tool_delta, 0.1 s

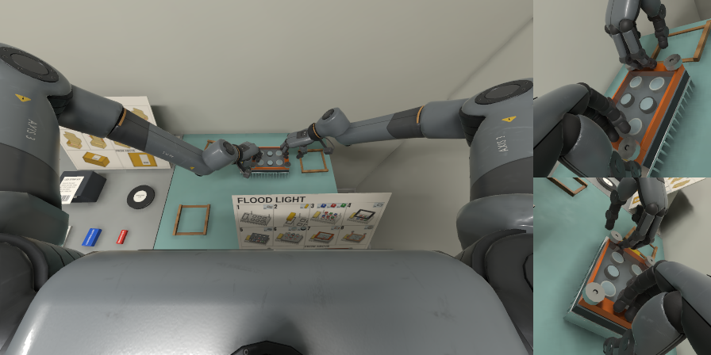R 110 614 435, -2 100 2, -99 -2 16, 31, tips 17 23 123, 26 70 125, 6 70 125, -13 40 67. L -57 608 391, 2 100 6, -55 6 -83, 34, tips 17 -21 124, 26 -72 125, 6 -72 124, -13 -41 66. Base. Head 0 62. Camera 696, 0 88 47, 100 0 0

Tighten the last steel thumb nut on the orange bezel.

R500497512503500500504i501507501m500500500r500500500 L499498504500500500500t500500500i500499500m500499501r500500500 B500500500 E500500
